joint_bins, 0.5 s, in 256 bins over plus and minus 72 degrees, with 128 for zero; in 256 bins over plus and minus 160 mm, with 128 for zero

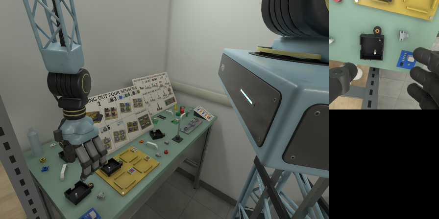R joints -7 58 -10 120 -100 -13 -61, 568 -4 163, 0 6 -100, -95 30 2, 77, tips 0 -51 176, 30 49 178, 0 49 178, -30 49 178. Torso joints 884. Base. Camera 250 362 584, 12 -89 -43, -98 -17 8

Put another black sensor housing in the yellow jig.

133 146 137 113 143 136 113 130 128 128 128 128 128 128 128 128 128 128 128 128 129 128 128 128
